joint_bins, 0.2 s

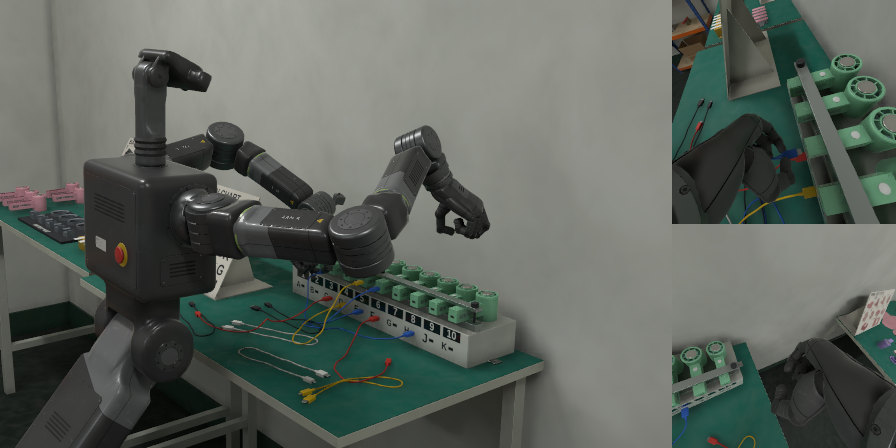R joints 102 76 -76 106 -109 92 -99, 471 -427 321, 14 26 -96, 65 -75 -11, 11, tips 17 29 106, 18 66 107, 6 43 74, -10 41 66, -22 39 60. L joints 103 12 -119 89 -97 86 6, 519 90 102, 38 -16 -91, 16 -96 24, 2, tips 18 -34 107, 18 -56 109, 7 -45 63, -10 -43 56, -22 -41 51. Torso joints 296. Base. Camera -779 -1593 776, 60 76 -25, 78 -62 1

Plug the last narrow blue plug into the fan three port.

128 128 128 128 128 128 128 29 128 128 128 128 128 128 128 128 128 128 128 128 128 128 128 128 133 130 129 127 123 123 0 128 128 128 128 128 128 128 128 128 128 128 128 128 128 128 128 128 128 128
